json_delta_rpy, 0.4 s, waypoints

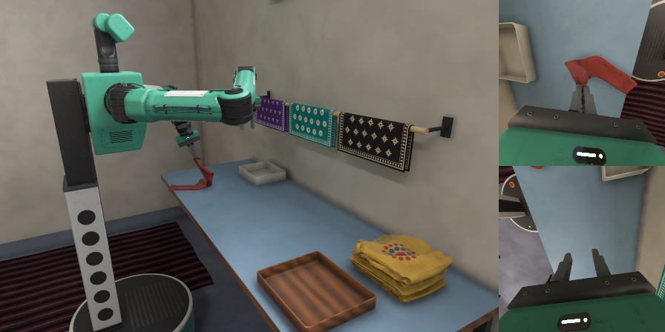R 545 -227 364, 1 1 -100, 100 1 1, 40. L 406 108 172, 28 -5 -96, -95 15 -28, 3. Base. Camera -67 -1464 637, 42 85 -31, 89 -45 -3

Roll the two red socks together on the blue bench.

{"right": {"position": {"x": 0.1, "y": 0.0, "z": -0.1}}, "left": {"position": {"x": -43.9, "y": 9.1, "z": -43.8}, "rotation": {"roll": -0.6, "pitch": -4.4, "yaw": -8.3}, "grip": 0.00}, "base": {"forward": 0.1, "left": -0.2, "turn_left": 0.0}}
